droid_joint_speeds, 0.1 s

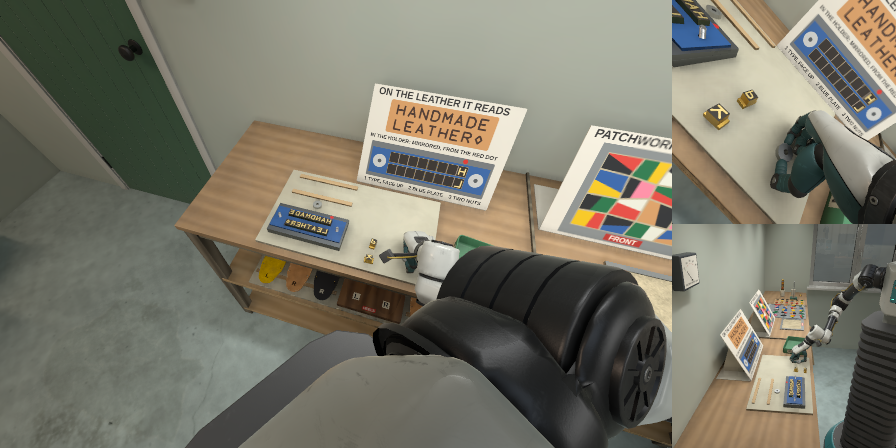R joints -42 39 108 -10 -46 77, 233 -449 7, 0 0 -100, 77 -64 1, 13, tips 17 26 105, 18 64 107, 6 43 72, -10 40 65, -21 39 59. Torso joints 447. Base. Head -38 55. Camera 45 -50 740, 45 -36 -82, -62 -78 0

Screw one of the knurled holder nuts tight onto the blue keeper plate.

[0.00, 0.00, 0.00, 0.00, 0.00, 0.00, 1.00, 0.005, 0.012, -0.002, 0.000, 0.000, 0.000, 0.000, 0.000, -0.017, 0.000, 0.000, -0.017, 0.005, 0.005, -0.015, 0.000, 0.000, 0.000, 0.00, 0.00, 0.00]
